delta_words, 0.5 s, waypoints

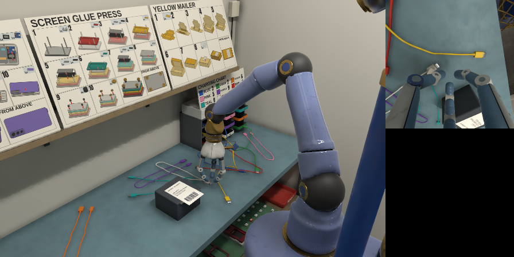R 71 705 994, -3 99 -14, -21 -15 -97, 20, tips 0 -18 146, 16 10 146, -16 9 146. Base. Camera 759, 0 45 89, 100 0 0

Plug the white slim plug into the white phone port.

R left 12 down 3 away 45 tipaway 9 ccw 30 tipleft 2 open 1t500500500i501500500m500500500 B500500500
